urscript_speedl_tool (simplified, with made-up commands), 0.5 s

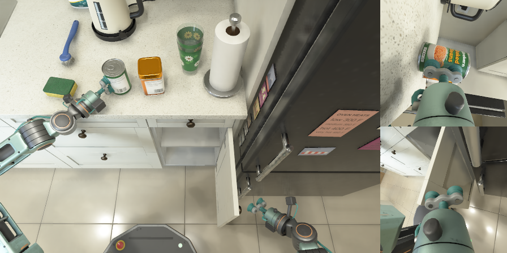R 235 899 138, -56 57 60, 82 35 44, 40. L -273 665 495, 62 0 78, 0 -100 0, 40. Camera 1178, 0 89 45, 100 0 0

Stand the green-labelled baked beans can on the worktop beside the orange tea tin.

right: speedl(in_tool([-0.003, 0.012, 0.025, 0.08, 0.05, -0.07]), a=5)
right: rq_move(0)
left: speedl(in_tool([-0.002, 0.004, -0.037, 0.00, 0.00, 0.00]), a=5)
left: rq_move(0)
